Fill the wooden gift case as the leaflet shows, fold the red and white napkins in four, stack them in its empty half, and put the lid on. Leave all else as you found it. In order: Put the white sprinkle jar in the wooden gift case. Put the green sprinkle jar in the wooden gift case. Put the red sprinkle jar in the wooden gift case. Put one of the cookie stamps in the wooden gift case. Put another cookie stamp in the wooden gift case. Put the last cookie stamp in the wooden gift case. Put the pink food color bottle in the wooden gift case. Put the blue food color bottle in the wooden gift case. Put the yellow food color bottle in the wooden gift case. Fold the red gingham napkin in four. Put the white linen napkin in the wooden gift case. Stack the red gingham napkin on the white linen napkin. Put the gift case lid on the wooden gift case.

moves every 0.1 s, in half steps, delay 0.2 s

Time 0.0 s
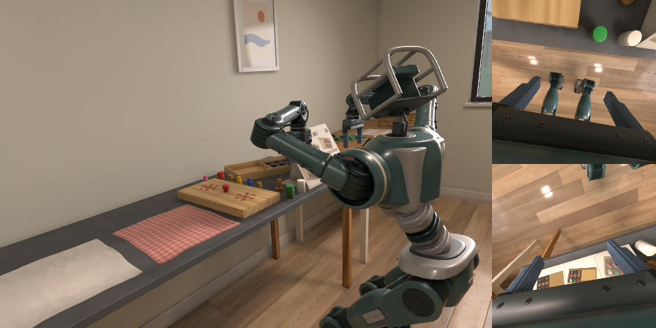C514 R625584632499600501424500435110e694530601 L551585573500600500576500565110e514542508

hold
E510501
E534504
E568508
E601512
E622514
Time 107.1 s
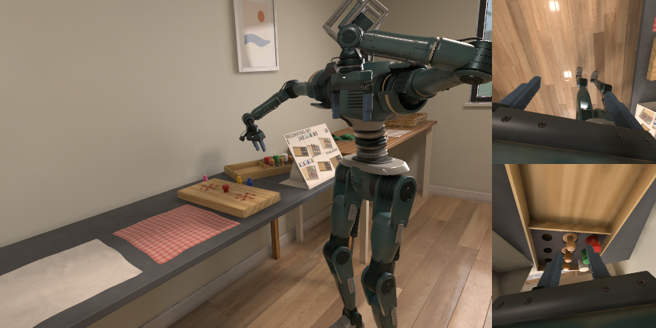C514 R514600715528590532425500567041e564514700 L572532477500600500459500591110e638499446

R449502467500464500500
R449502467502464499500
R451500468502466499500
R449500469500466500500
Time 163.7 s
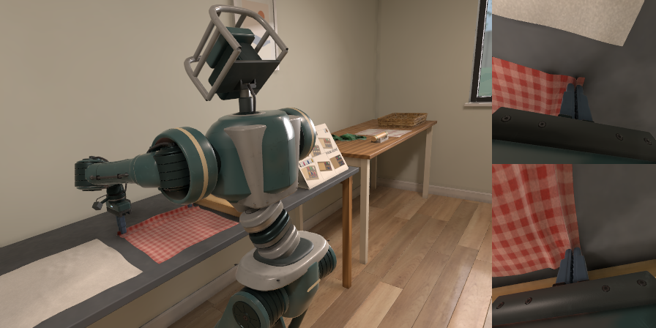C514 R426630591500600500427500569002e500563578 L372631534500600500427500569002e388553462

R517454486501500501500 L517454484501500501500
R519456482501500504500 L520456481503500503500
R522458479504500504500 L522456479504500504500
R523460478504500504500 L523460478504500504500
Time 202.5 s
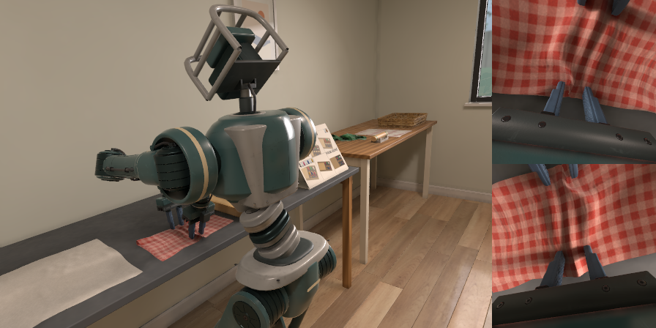C514 R445633519477595521569500573035e498579570 L424634540510599491431500427035e397552478

hold
hold
hold
hold
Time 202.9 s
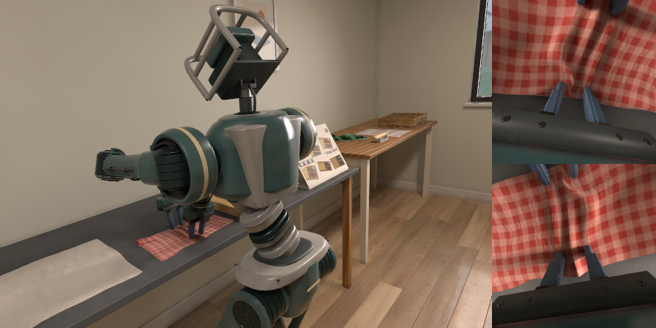C514 R445633519477595521569500573035e498579570 L424634540510599491431500427032e397552478

hold
hold
L501504499500500500503
hold
hold
L499504499499500499497
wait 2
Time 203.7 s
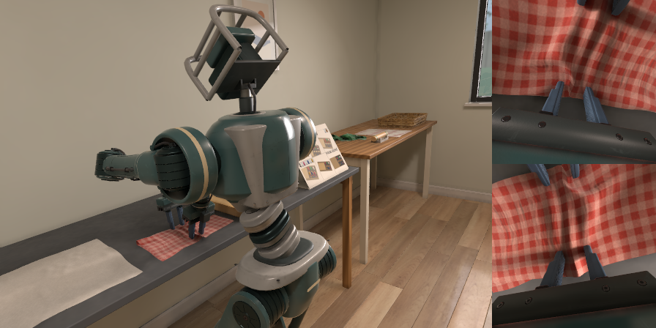C514 R445633519477595521569500573035e498579570 L424634540510599491431500427035e397552478

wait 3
L500504500500500500503
hold
hold
L499504499500500500497
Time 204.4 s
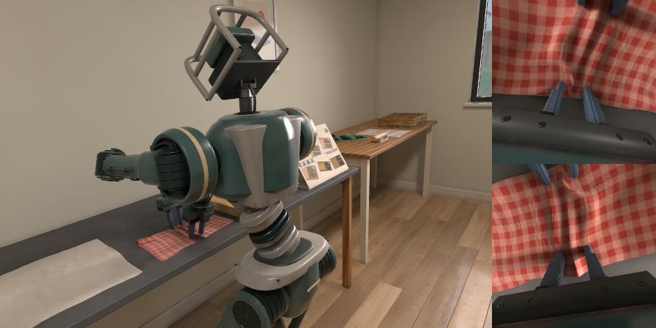C514 R445633519477595521569500573035e498579570 L424634540510599491431500427035e397552478

hold
hold
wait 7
R500502500500500500495 L501504499500500500497
hold
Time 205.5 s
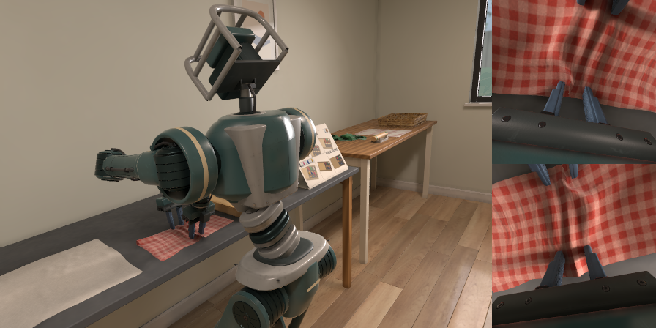C514 R445633519477595521569500573035e498579570 L424634540510599491431500427033e397552478

hold
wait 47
R500502500499500499495 L500504500499500499495
hold
hold
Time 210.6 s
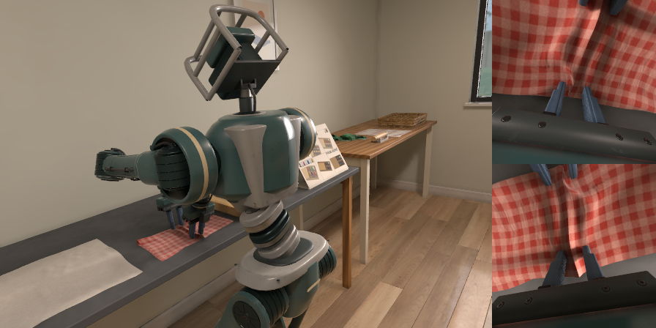C514 R445633519477595522569500573030e497579570 L424634540510599491431500427030e397552478

R500502500500502500497 L501504499500500500497
hold
hold
hold
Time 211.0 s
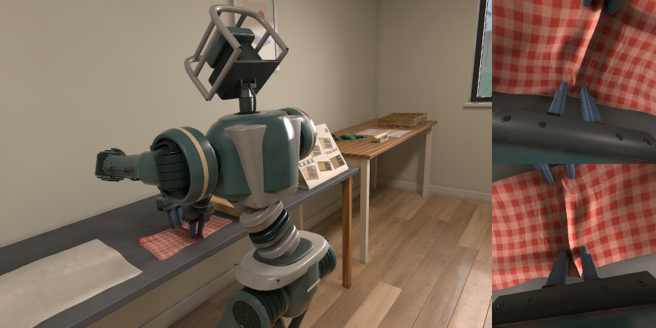C514 R445633519478595521569500572022e497579570 L424634540510599491432500427023e397552478

R500502500500498500497 L499504499500500500497
hold
R501502501500500500500
hold
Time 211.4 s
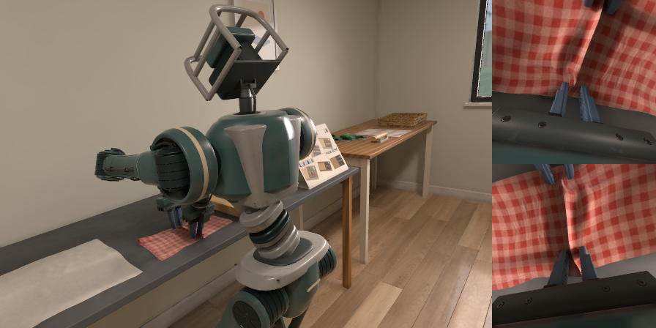C514 R445633519478595521569500573019e497579570 L424634540510599491432500427020e397552478

R500502500500500500495 L500504500499500499495
hold
L500504497500500500497
hold
R500502500500500500496 L499504499500500500496
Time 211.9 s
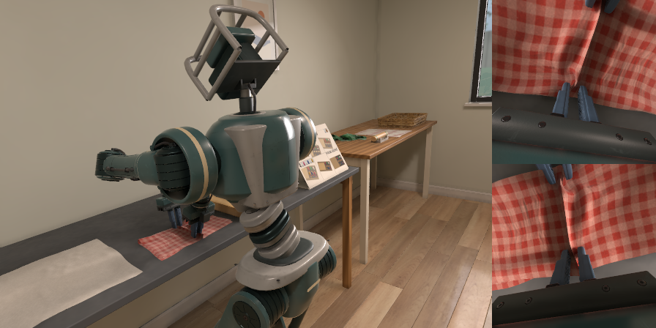C514 R445633519478595521569500573014e498579570 L424633540510599491432500427014e397552478

hold
R500502500500500500497
hold
R500502500499500499497 L499504499500500500496
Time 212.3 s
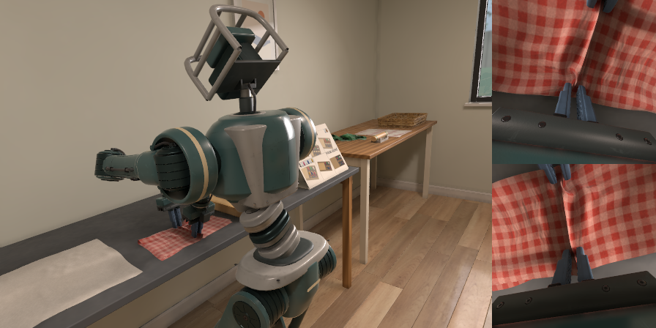C514 R445633519477595522569500573007e498579570 L424633540510599491432500427011e397552477

L499504499500500500504
R500502500500500500506 L500504497
L500504497499500499497
hold
